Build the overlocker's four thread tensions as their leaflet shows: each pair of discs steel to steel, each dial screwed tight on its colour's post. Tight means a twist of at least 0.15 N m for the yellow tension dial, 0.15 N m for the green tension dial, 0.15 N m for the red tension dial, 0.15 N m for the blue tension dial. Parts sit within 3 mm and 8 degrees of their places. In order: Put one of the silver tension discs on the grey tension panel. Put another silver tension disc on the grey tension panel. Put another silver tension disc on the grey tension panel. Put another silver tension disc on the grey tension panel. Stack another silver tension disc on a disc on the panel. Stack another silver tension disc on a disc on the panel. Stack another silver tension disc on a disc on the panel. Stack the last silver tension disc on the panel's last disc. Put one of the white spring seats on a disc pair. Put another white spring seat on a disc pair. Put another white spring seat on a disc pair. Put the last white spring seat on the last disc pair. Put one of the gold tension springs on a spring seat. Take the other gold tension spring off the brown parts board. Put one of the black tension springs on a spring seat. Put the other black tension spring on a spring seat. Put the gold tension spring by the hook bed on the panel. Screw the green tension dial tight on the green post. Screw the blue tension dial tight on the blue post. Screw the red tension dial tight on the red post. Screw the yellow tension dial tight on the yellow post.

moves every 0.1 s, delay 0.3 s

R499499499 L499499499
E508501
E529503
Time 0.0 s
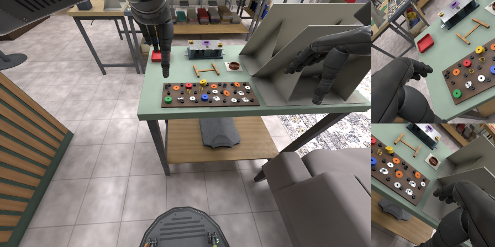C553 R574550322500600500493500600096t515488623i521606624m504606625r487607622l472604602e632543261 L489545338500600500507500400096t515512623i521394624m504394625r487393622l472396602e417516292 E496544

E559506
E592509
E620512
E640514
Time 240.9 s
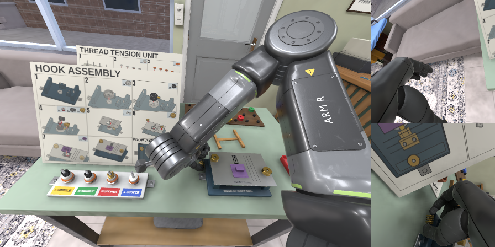C540 R522598318555584498504500600008t514532625i515565626m506544574r490540566l479539559e552510321 L379523260500600500548500412096t515512623i521394624m504394625r487393622l472396602e376532188 E471532

Rt501505500i501493500
Rt501503499i501494499
R502501498500501500500t501504498i501493498m500500498r500500498l500500499
Rm500500497l500500498
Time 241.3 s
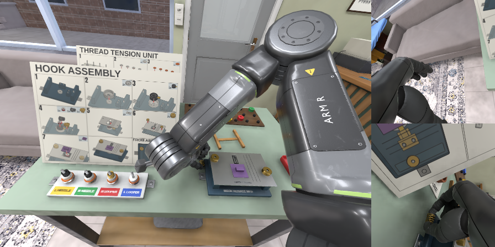C540 R522598318555584498504500600003t515535625i515563627m506544574r490540566l479539559e552510321 L379523260500600500548500412096t515512623i521394624m504394625r487393622l472396602e376532188 E471532

R501500499i501494498r500500497l500500497
R500499499m500500497
R494497497
R488495494
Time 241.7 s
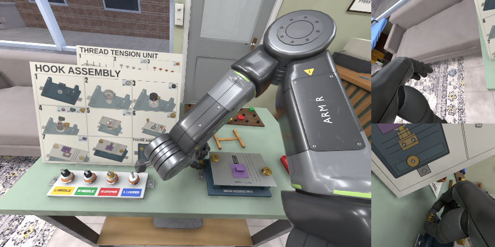C540 R522598318555583498505499600002t515535624i515562626m506544572r491540564l479539557e551510321 L379523260500600500548500412096t515512623i521394624m504394625r487393622l472396602e376532188 E471532

R481495488
R476496481e468496494
R473499475e462496492
R473501474
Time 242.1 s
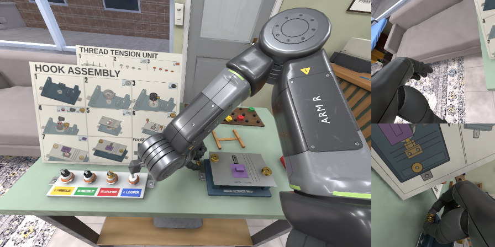C540 R516596315555583498505499600003t515535624i515561626m506544570r491540562l479539556e545509320 L379523260500600500548500412096t515512623i521394624m504394625r487393622l472396602e375532188 E471532

R479503479
R486504486
R492504492
R496503495
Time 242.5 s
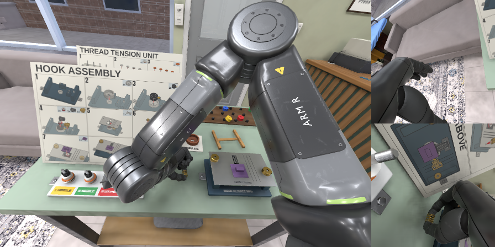C540 R505597306555583498505499600003t515535624i515561626m506544570r491540562l479539556e530509317 L379524260500600500548500412096t515512623i521394624m504394625r487393622l472396602e376532188 E471532

hold
R500502499
R501502500499500501500
hold
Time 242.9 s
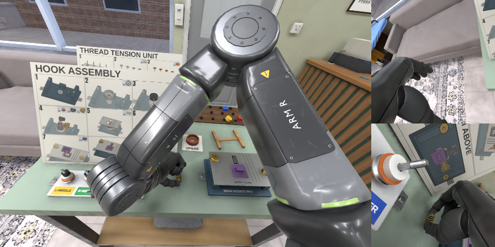C540 R502598303555583498505499600003t515536624i515562626m506544570r491540562l479539556e526510316 L379523260500600500548500412096t515512623i521394624m504394625r487393622l472396602e376532188 E471532

Rt500502500i501496499r500501499
Rt500501500i500499500r500500499
Rt500499500i500501500r500499500
Rt500499500i500502500r500499501
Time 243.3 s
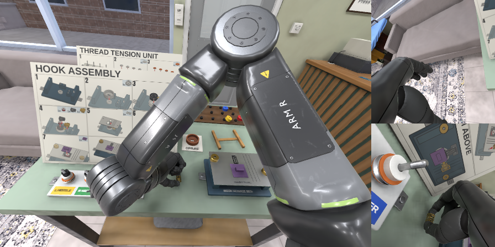C540 R502598303555583498505499600003t515535624i515562626m506544570r491540562l479539556e526510316 L379523260500600500548500412096t515512623i521394624m504394625r487393622l472396602e376532188 E471532

Rt501498500i500502500
Rt500497500i499503500
Rt501493500i500507500m500500501l500500501
Rt501490500i500508500m500500502r500500502l500500502
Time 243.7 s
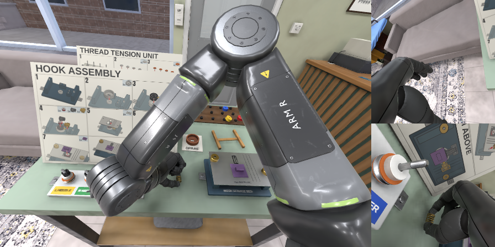C540 R502598303555583498505499600004t514534624i515563626m506544570r491540562l479539556e526510316 L379523260500600500548500412096t515512623i521394624m504394625r487393622l472396602e376532188 E471532

R501501500t501490500i500508500
Rt502492500m500500502l500500502
Rt502495500i500505500m500500502r499500502
Rt501498500i500502500m500500502
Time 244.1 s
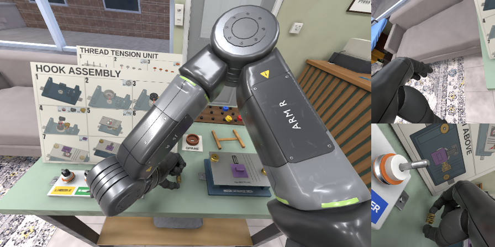C540 R502598303555584498505499600014t514526624i515567625m506544572r491540564l479539558e526510316 L379523260500600500548500412096t515512623i521394624m504394625r487393622l472396602e376532188 E471532

Rt501504500i500498500m500500501r500501500
Rt501505500i500497500m500500498r500501498l501500499
R501499500m500500497l501500498
R502497500m500500497r500500497
R502494500t501502500m500500498l500500498
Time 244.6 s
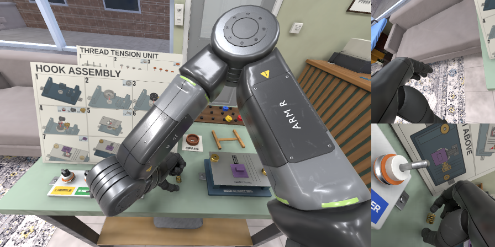C540 R502598303555584497505500600018t514523624i515569625m506544574r490540566l478539559e526510316 L379523260500600500548500412096t515512623i521394624m504394625r487393622l472396602e376532188 E471532

R502488500t500498501i500501501m500500503r500500502l500500502
R501483500502501501500m500499503r500500502l500500502
R502482499511508505500i500501500
R503484498521515509500m500500502r500500502l500500501
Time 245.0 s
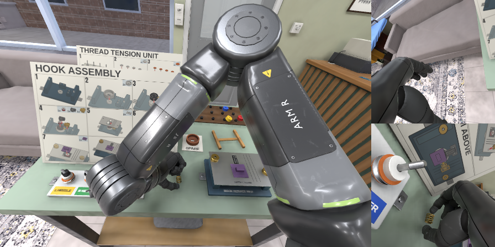C540 R502596303555584497505500600012t515528624i515567625m507544570r490540562l479539557e528509315 L379523260500600500548500412096t515512623i521394624m504394625r487393622l472396602e376532188 E471532

R504485497525519512500e482482477
R504485497526520514500
R504485498525520515500
R505486498523520516500
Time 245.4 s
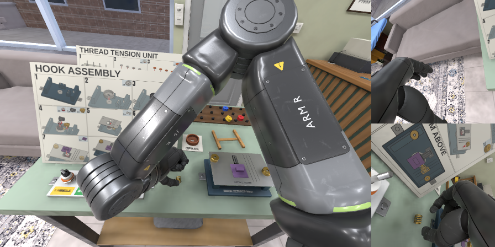C540 R502590303547588508521481596015t515526625i515568625m507543574r490540565l479539559e524502309 L379523260500600500548500412096t515512623i521394624m504394625r487393622l472396602e376532188 E471532

R505488498522521518500
R505492498521521520500e494498494
R504501498520521521500e493510506
R504510498519520522500e491520515
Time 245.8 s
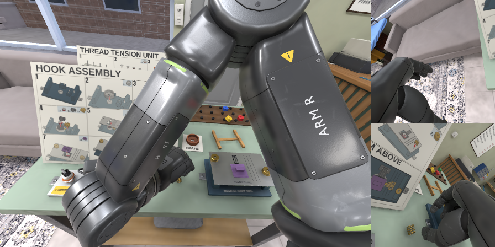C540 R503584303533591526550459577015t515526625i515568625m507543575r490540566l479539559e520498302 L379523260500600500548500412096t515512623i521394624m504394625r487393622l472396602e376532188 E471532

R503514498519520523500e491521515
R503514498517519525500e493515508
R503513498516519526500e497510506
R503510498515517526500e499504503
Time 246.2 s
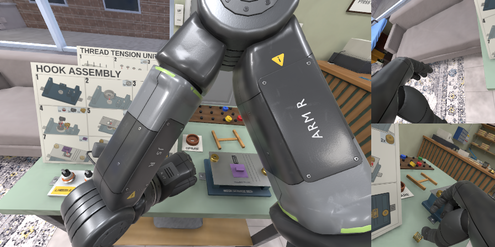C540 R504585303515586548584463540015t515526625i515568625m507543575r490540566l479539559e516503305 L379524260500600500548500412096t515512623i521394624m504394625r487393622l472396602e376532188 E471532

R503508498511513520500e499502501
R502505498506508513500e501504504
R502503499503504507500e501506506
hold
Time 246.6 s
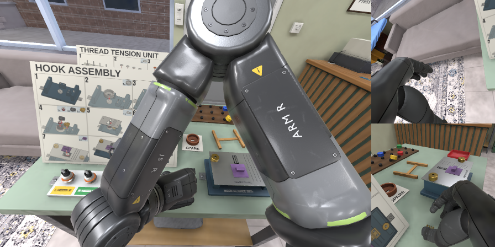C540 R504590303500576566599492510015t515526625i515568625m507543575r490540566l479539559e515505306 L379523260500600500548500412096t515512623i521394624m504394625r487393622l472396602e376532188 E471532

hold
hold
R501504501499499500500
R500509503499498500500
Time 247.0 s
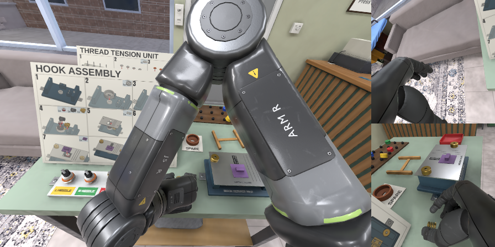C540 R504592303497572569600500504015t515526625i515568625m507543575r490540566l479539559e516507308 L379524260500600500548500412096t515512623i521394624m504394625r487393622l472396602e376532188 E471532

R501512502e495512506
R501512500e494515507
R501510500
R501507500
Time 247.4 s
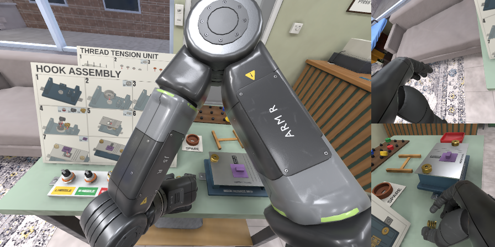C540 R504594304496573568600500506015t515526625i515568625m507543575r490540566l479539559e515510310 L379524260500600500548500412096t515512623i521394624m504394625r487393622l472396602e376532188 E471532

R501504499
R501504499
hold
Rt497500499
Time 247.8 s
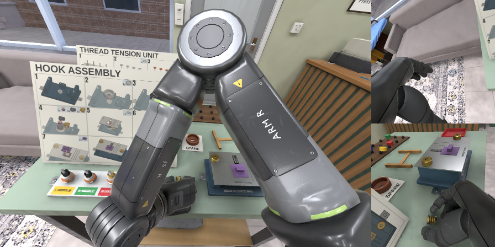C540 R504598303496573568600500506015t516526625i515568625m507543575r490540566l479539559e513513311 L379523260500600500548500412096t515512623i521394624m504394625r487393622l472396602e376532188 E471532

R501503501
Rt496500499
R501502501499500500500i498500501
R501501501
R501499500t496501500
